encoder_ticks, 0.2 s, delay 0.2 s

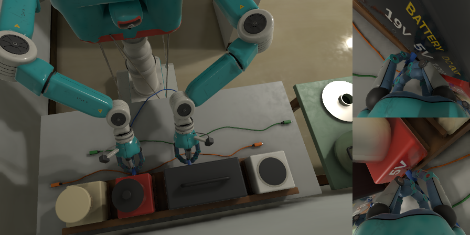R joints 104 24 -111 78 61 -49 -83, 634 -46 64, 67 1 -75, -75 0 -67, 0, tips 0 15 98, 11 0 124, 0 -15 77, -10 0 123. L joints 90 41 -95 89 -130 58 88, 635 143 64, 66 2 -75, 75 4 66, 0, tips 0 -15 99, 12 0 124, 0 15 76, -9 0 123. Torso joints 362. Base. Camera 744 79 840, -33 6 -94, 16 99 1
3235,2316,779,2935,2745,1487,1106,0,0,15,98,11,0,124,0,-15,77,-10,0,123,3077,2510,969,3056,567,2712,3052,0,0,-15,99,12,0,124,0,15,76,-9,0,123,362,0,0,2048

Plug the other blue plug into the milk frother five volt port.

3234,2316,780,2932,2746,1488,1104,0,0,24,86,-1,0,118,0,-17,79,3,0,117,3077,2510,969,3052,566,2710,3051,0,0,-24,85,23,0,124,0,17,80,-19,0,123,362,0,0,2048
